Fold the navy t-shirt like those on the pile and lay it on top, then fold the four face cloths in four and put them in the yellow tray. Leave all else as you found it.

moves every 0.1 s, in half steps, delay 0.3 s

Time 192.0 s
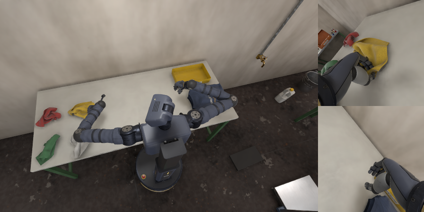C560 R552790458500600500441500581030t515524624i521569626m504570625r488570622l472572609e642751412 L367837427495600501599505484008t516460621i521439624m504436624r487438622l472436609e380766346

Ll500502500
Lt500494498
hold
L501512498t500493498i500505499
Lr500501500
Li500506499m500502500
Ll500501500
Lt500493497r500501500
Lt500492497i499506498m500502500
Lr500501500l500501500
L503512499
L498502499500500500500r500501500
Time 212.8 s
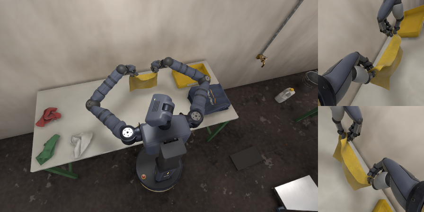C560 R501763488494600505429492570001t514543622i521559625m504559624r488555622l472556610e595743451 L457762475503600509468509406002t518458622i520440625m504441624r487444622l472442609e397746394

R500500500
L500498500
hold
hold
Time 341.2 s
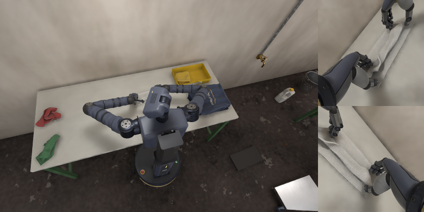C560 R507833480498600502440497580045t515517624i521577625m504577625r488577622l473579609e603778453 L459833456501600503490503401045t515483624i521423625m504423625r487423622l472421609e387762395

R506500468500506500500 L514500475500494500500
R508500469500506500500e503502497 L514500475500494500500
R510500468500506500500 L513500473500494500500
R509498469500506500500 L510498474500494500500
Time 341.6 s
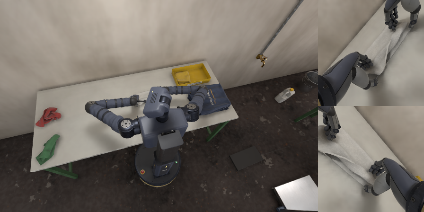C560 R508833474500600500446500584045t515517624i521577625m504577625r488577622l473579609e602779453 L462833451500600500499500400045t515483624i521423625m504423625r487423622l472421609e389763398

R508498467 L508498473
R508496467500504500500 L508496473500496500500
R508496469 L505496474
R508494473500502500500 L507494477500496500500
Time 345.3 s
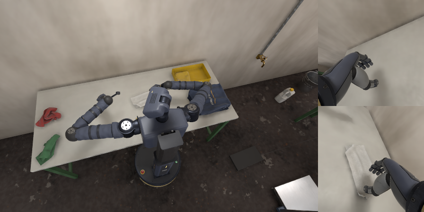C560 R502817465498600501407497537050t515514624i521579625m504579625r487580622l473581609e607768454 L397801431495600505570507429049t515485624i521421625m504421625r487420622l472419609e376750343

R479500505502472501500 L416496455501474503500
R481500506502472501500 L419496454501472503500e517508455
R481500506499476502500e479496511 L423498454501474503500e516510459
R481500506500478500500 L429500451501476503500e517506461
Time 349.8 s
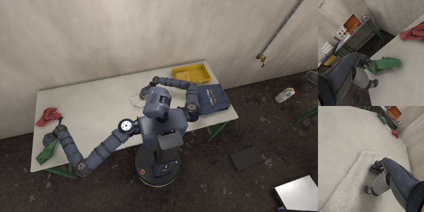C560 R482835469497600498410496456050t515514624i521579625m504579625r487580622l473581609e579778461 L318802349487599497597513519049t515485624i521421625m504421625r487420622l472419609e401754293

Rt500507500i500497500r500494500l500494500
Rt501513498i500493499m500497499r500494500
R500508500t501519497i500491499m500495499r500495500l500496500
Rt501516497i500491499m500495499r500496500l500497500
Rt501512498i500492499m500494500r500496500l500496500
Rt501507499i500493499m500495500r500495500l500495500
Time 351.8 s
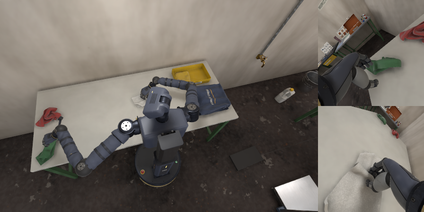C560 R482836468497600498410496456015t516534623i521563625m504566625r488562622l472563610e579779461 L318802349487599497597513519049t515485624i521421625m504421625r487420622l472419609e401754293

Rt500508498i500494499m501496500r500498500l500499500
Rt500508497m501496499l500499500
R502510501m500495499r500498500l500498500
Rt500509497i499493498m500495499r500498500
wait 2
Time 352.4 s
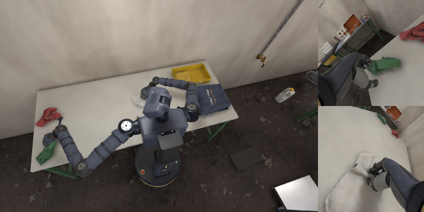C560 R482836468497600498410496456007t516539622i521560624m504562624r488559622l472560609e579779461 L318802349487599497597513519049t515485624i521421625m504421625r487420622l472419609e401754293

R504510501i500493498r500499500l500499500
Rt501510497m500496499
hold
Ri500492498r500499500
Rt500510496m500495499r500498500l500499500
hold
R499500502500500500500t500511496
R504498501
R506500502501502498500i499492497l500499500
R506494502
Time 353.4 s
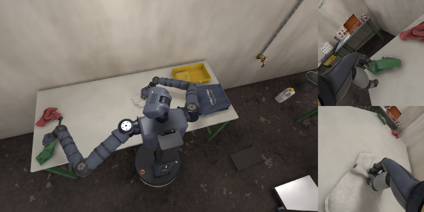C560 R482836468496600498410496456006t516539622i521559625m504560625r487556622l472558609e579779461 L318802349487599497597513519049t515485624i521421625m504421625r487420622l472419609e401754293

R504488501r500499499
R502484501
R500484500
hold
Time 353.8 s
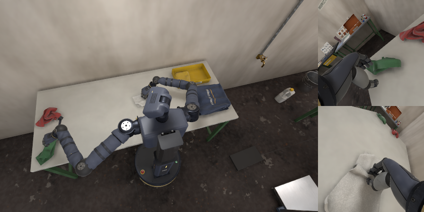C560 R483834469497600499410497456005t516539623i521559625m504559625r487556622l472557609e579778461 L318802349487599497597513519049t515485624i521421625m504421625r487420622l472419609e401754293

hold
hold
R500490500
R500480500
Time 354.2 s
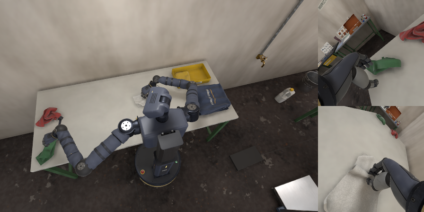C560 R483832469497600499410497456005t516539623i520559625m504559625r487555621l472557609e580777462 L318802349487599497597513519049t515485624i521421625m504421625r487420622l472419609e401754293

R500468500501500498500
R500460500
R500452500
R501450498
R500446500499500497500e499468508
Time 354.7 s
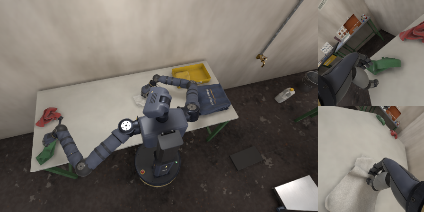C560 R483828469498600499410497456005t516539623i520559625m504559625r487555621l472557609e580775462 L318802349487599497597513519049t515485624i521421625m504421625r487420622l472419609e401754293

R500446500e496466509
R498446499501500498500e497470507
R499448497i500492498e498472506
R500446500t501512496
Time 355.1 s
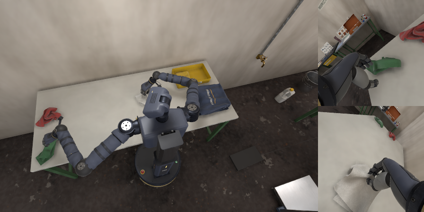C560 R483817469499600499410498456005t516539623i520559625m504559625r487555621l472557609e580769464 L318802349487599497597513519049t515485624i521421625m504421625r487420622l472419609e401754293

R500448500501498498500m500496498
R500452500i500492497r500499500l500499500
R498458499i500491497m501495498
R500466500
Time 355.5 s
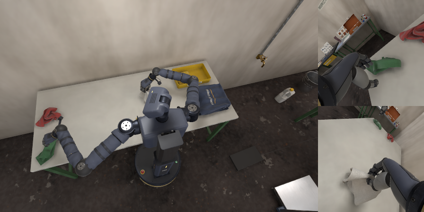C560 R482805469500600499410499456005t516539623i521559625m504559625r487555621l472557609e580763465 L318802349487599497597513519049t515485624i521421625m504421625r487420622l472419609e401754293

R500476500
R500488500t500513495
R500496500
hold
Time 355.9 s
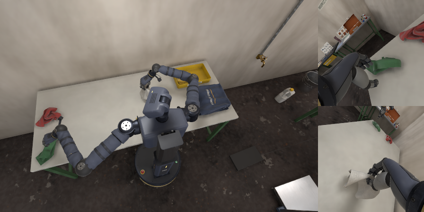C560 R482796469500600500410500456005t517539623i521559625m504559625r487554621l472556609e579759466 L318802349487599497597513519049t515485624i521421625m504421625r487420622l472419609e401754293

hold
hold
hold
hold
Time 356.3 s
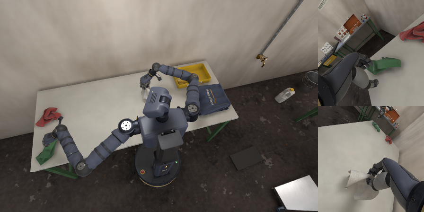C560 R482794469500600499410500456005t517539623i521558625m505559625r487554621l472556609e579758466 L318802349487599497597513519049t515485624i521421625m504421625r487420622l472419609e401754293

hold
hold
hold
hold
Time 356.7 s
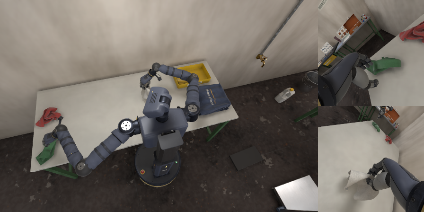C560 R482794469500600499410500456005t517539623i521558625m505559625r487554621l472556609e579758466 L318802349487599497597513519049t515485624i521421625m504421625r487420622l472419609e401754293

hold
hold
hold
hold
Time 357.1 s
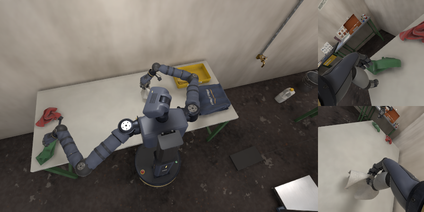C560 R482794469500600499410500456005t517539623i521558625m505559625r487554621l472556609e579758466 L318802349487599497597513519049t515485624i521421625m504421625r487420622l472419609e401754293

hold
hold
hold
hold
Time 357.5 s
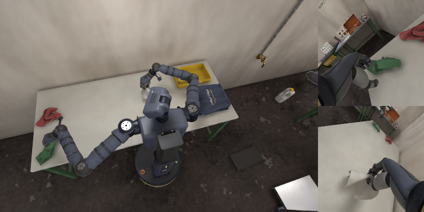C560 R482794469500600499410500456005t517539623i521558625m505559625r487554621l472556609e579758466 L318802349487599497597513519049t515485624i521421625m504421625r487420622l472419609e401754293

hold
hold
L499500497
L492504493
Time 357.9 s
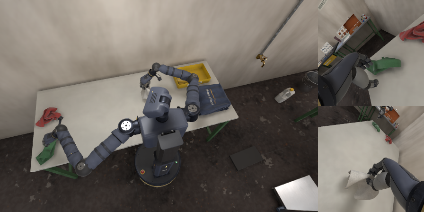C560 R482794469500600499410500456005t517539623i521558625m505559625r487554621l472556609e579758466 L318802349487599497597513519049t515485624i521421625m504421625r487420622l472419609e401754293

L485508484501502498500
L475512476501504498500
L466518470501504498500
L462526466501506496500
L458530465501506496500t500498500i500501500r500501500l500501500
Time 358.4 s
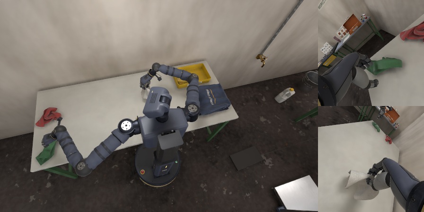C560 R482794469500600499410500456005t517539623i521558625m505559625r487554621l472556609e579758466 L316803347488599497597513519049t515485624i521421625m504421625r487420622l472419609e401754293

L460532465501506496500t500499500m500501500
L462534466500506496500e489514513
L463536467500506496500e485514516
L466538472501506498500
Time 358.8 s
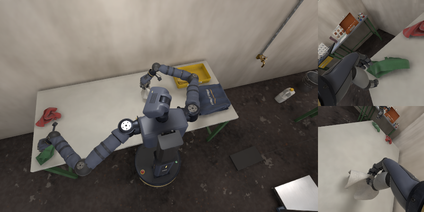C560 R482794469500600499410500456005t517539623i521558625m505559625r487554621l472556609e579758466 L308808340490600499598510515049t515485624i521421625m504421625r487421622l472419609e400754294

L471540474501504498500
L476538480501504498500
L480530484
L486522491500502500500
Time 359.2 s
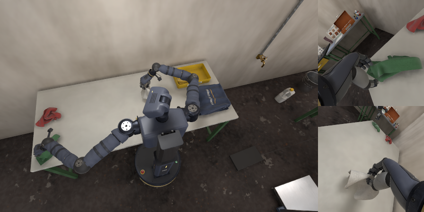C560 R482794469500600499410500456005t517539623i521558625m505559625r487554621l472556609e579758466 L300817333494600499599506510048t515485624i521422625m504422625r487421622l472419609e397756298

hold
L499502497
hold
hold
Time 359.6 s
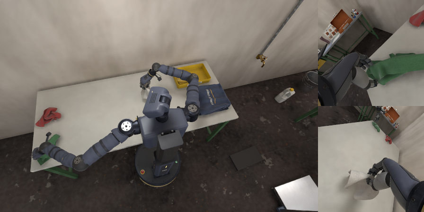C560 R482794469500600499410500456005t517539623i521558625m505559625r487554621l472556609e579758466 L295824330495600500600505507048t515485624i521422625m504422625r487421622l472419609e394757301

L502508501
L502516501
L499518502
L499518502
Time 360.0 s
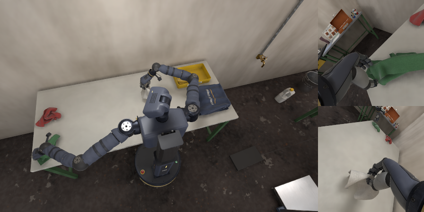C560 R482794469500600499410500456005t517539623i521558625m505559625r487554621l472556609e579758466 L295824329495600500600505507048t515485624i521422625m504422625r487421622l472419609e394757301

L500518500
L501518498
L500518500499500502500
L500516500
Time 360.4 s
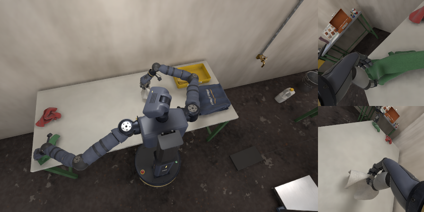C560 R482794469500600499410500456005t517539623i521558625m505559625r487554621l472556609e579758466 L295828330495600500600505507048t515485624i521422625m504422625r487421622l472419609e394758302

L502510501
hold
hold
hold
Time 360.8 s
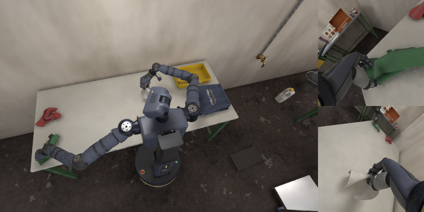C560 R482794469500600499410500456005t517539623i521558625m505559625r487554621l472556609e579758466 L295832330494600499600506507048t515485624i521422625m504422625r487421622l472419609e393759303

Lt500497500i500501500m500501500r500506500l500506500
Lt501490499i500505500m500503500
Lt501484497i500508499m500504499
Lt501483497i500510499m500506499r500503500l500503500
Lt501487497i500509499m500506499r500504500l500504500
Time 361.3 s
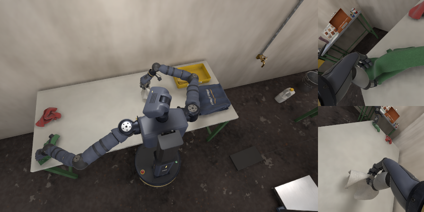C560 R482794469500600499410500456005t517539623i521558625m505559625r487554621l472556609e579758466 L295832330494600499600506507046t515483624i521422625m504422625r487424622l472423609e393759303

Lt500493499m500505500r500505500l500505500
Lt500494499i500505499m500505500r500505500l500505500
Li500504500m500505500r500505500l500505500
Lt500495499i500505499m500505499r500504500l500504500
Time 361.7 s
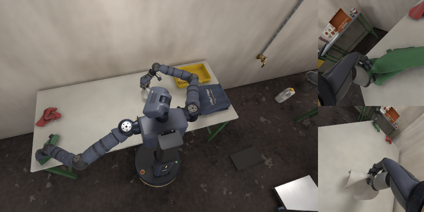C560 R482794469500600499410500456005t517539623i521558625m505559625r487554621l472556609e579758466 L295832330494600499600506507019t516465621i521433624m504429624r487429622l472428609e393759303

Lt500495499i500505499m500505499r500504500l500504500
Lt500495499i500505499r500504500l500503500
Lm500503500l500503500
Lt500496499i499505499m500503500r500503500l500503500
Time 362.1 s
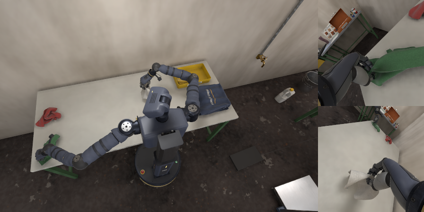C560 R482794469500600499410500456005t517539623i521558625m505559625r487554621l472556609e579758466 L295832330494600499600506507010t516461621i521438624m504434624r487435622l472433609e393759303

Lt500495499
Li499506499m500502500r500502500l500502500
Lt501494498m500502500r500502500l500502500
Li500507498m500502500r500502500
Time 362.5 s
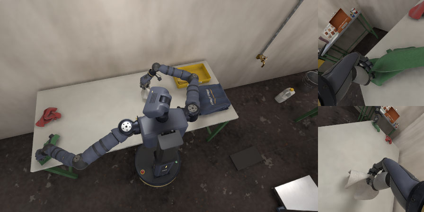C560 R482794469500600499410500456005t517539623i521558625m505559625r487554621l472556609e579758466 L295832330494600499600506507006t516459621i521439624m504438624r487439622l472437609e393759303

Lt501493498i500507498m500502500r500502500l500502500
Lm500502500
Li500507498r500501500
Lt501492498i500508498m500503500r500501500l500501500
Lt501492497m500503499r500502500
Li500509498l500502500
Lt501491497m500503499r500502500
hold
L500494500i499509497
L501484503t500490496i499510497m501503499r500501500l500501500
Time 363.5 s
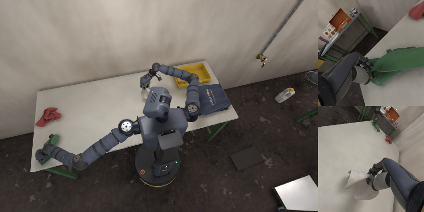C560 R482794469500600499410500456005t517539623i521558625m505559625r487554621l472556609e579758466 L295832330494600499600506507003t516459622i521440625m504441624r487444622l472442609e393759303

L503474503m501504499
L504462506503500499500
L505454508503502499500t501489496
L510450514l501501500
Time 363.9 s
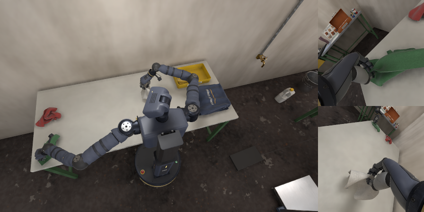C560 R482794469500600499410500456005t517539623i521558625m505559625r487554621l472556609e579758466 L295830330494600499600506507003t516459622i521440625m504442625r487445622l472443609e393759303

L513448518500502500500r500501500e506494489
L514448520500504500500i500510497e509496488
L516450521e505492491
L519452524498504499500e505492493
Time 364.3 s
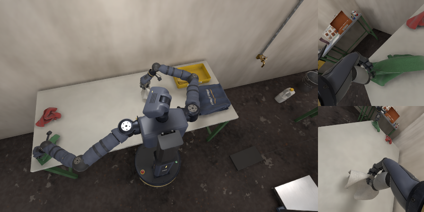C560 R482794469500600499410500456005t517539623i521558625m505559625r487554621l472556609e579758466 L297820333495600500600505506003t516459622i521440626m504442625r487446622l472444609e395756300

L520454527500504500500
L519460524t500488496m500504499
L517466522500502500500
L514474518l500501500
